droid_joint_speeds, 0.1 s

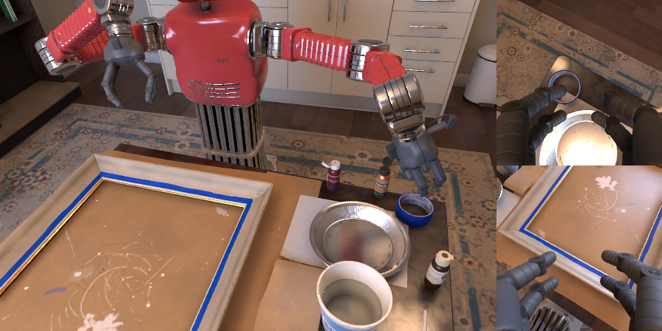R joints 110 22 -60 105 79 -100 139, 558 -7 283, 46 27 -85, 51 -86 0, 55, tips 18 -36 147, 18 35 146, -18 35 147, -18 -36 146. L joints 114 58 -88 52 -118 111 13, 556 681 162, -19 38 -91, 90 44 0, 31, tips 19 24 146, 18 -24 146, -18 -24 147, -18 24 146. Torso joints 240. Camera 1212 536 714, -71 -28 -64, -31 95 -7

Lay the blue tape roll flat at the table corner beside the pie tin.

done
